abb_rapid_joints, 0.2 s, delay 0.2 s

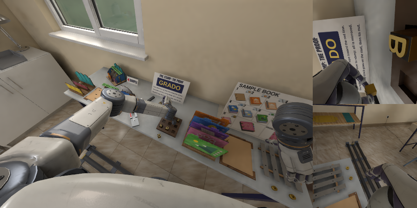R joints -22 119 4 139 -90 93 34, 299 -432 1007, 30 -27 -92, -86 -49 -14, 96, tips 15 -12 123, 21 106 124, 4 106 125, -13 107 122, -28 104 102. L joints 68 7 -112 71 8 -74 48, 657 66 802, 44 69 -57, -84 54 0, 7, tips 15 -31 124, 15 -60 125, 6 -44 69, -9 -40 61, -21 -39 55. Torso joints 720. Base. Head 10 50. Camera 126 12 1427, 63 11 -77, 17 -99 0
T_ROB_R: MoveAbsJ [-21.7,118.7,4.1,138.6,-89.9,92.7,34.5], vmax, fine, tool0;
T_ROB_R: g_MoveTo 96.0;
T_ROB_R: Set_thumb [14.9,-12.0,123.1];
T_ROB_R: Set_index [21.1,105.6,124.2];
T_ROB_R: Set_middle [3.9,106.3,125.3];
T_ROB_R: Set_ring [-12.6,106.7,121.6];
T_ROB_R: Set_little [-28.1,104.4,102.2];
T_ROB_L: MoveAbsJ [68.4,7.5,-112.4,71.1,8.2,-74.1,48.4], vmax, fine, tool0;
T_ROB_L: g_MoveTo 6.5;
T_ROB_L: Set_thumb [15.4,-30.8,124.0];
T_ROB_L: Set_index [15.5,-60.5,125.4];
T_ROB_L: Set_middle [6.5,-44.2,69.0];
T_ROB_L: Set_ring [-9.5,-39.8,61.0];
T_ROB_L: Set_little [-20.6,-39.1,55.0];
Set_torso [720.2];
Set_base [0.0,0.0,0.0];
Set_head [9.5,50.1];

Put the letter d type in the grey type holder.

T_ROB_R: MoveAbsJ [-21.1,118.6,3.9,138.6,-89.7,92.9,34.2], vmax, fine, tool0;
T_ROB_L: MoveAbsJ [74.7,25.9,-119.1,96.8,-0.1,-71.6,50.5], vmax, fine, tool0;
T_ROB_L: g_MoveTo 0.0;
T_ROB_L: Set_thumb [16.3,-45.2,119.9];
T_ROB_L: Set_index [17.7,-46.5,120.8];
T_ROB_L: Set_middle [6.5,-44.3,65.1];
T_ROB_L: Set_ring [-9.4,-40.8,57.3];
T_ROB_L: Set_little [-20.9,-40.0,52.1];
Set_torso [718.2];
Set_base [-0.1,-0.1,0.0];
Set_head [9.4,50.1];
